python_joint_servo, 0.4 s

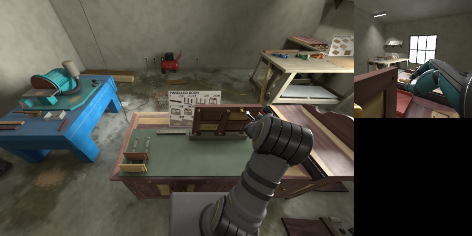R joints 30 25 -1 113 32 -40 24, 534 -330 310, 77 -27 -58, 1 -91 42, 4, tips 13 27 104, 13 49 106, 5 38 53. Torso joints 582. Base. Head 0 45. Camera 21 158 806, 71 0 -71, 0 -100 0
arm.servo_j([0.519, 0.436, -0.012, 1.980, 0.559, -0.698, 0.426])
arm.gripper.move(0.004)
arm.move_thumb(0.013, 0.027, 0.104)
arm.move_index(0.013, 0.049, 0.106)
arm.move_middle(0.005, 0.038, 0.053)
torso.move(0.582)
base.move(0.000, 0.000, 0.000)
head.move(0.001, 0.786)

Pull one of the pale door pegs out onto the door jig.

arm.servo_j([0.426, 0.477, 0.016, 2.161, 0.462, -0.941, 0.407])
arm.gripper.move(0.000)
arm.move_thumb(0.014, 0.036, 0.102)
arm.move_index(0.015, 0.040, 0.103)
